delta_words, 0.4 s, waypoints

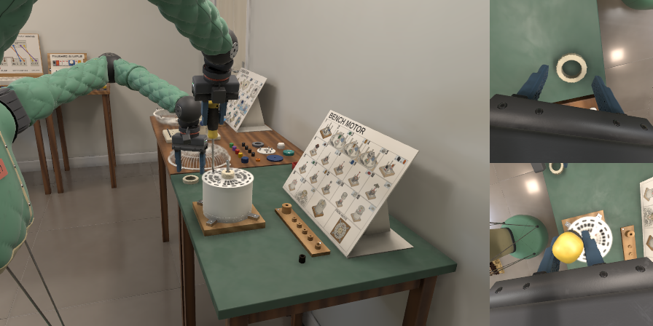R -78 258 1009, -10 94 33, 96 0 29, 34. L -173 494 1240, 0 100 -1, -98 1 20, 72. Camera 540, 1 35 94, 100 -3 0

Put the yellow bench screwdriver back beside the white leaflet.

R down 1 cw 3 close 4 L right 1
